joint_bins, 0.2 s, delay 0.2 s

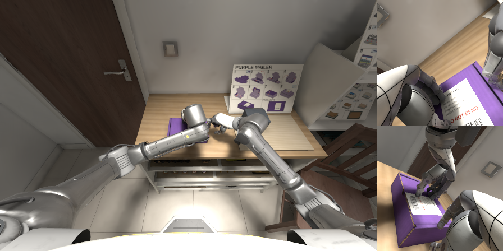R joints 14 32 -26 120 43 -58 -5, 582 -129 899, 22 25 -94, 62 71 33, 16, tips 15 29 134, 16 74 136, 7 47 80, -11 43 71. L joints 41 13 -58 101 2 -103 73, 609 -1 900, 3 10 -99, -99 -15 -4, 36, tips 14 -24 134, 24 -76 135, 6 -77 135, -11 -77 131. Torso joints 777. Base. Head 0 50. Camera 131 -2 1472, 64 0 -77, 0 -100 0

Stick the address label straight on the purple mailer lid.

120 121 128 121 119 141 125 37 128 128 128 128 128 128 128 128 128 128 128 128 128 128 128 128 128 128 128 96 128 128 128 128 128 128 128 128 128 128 128 128 128 128 128 128 128 128
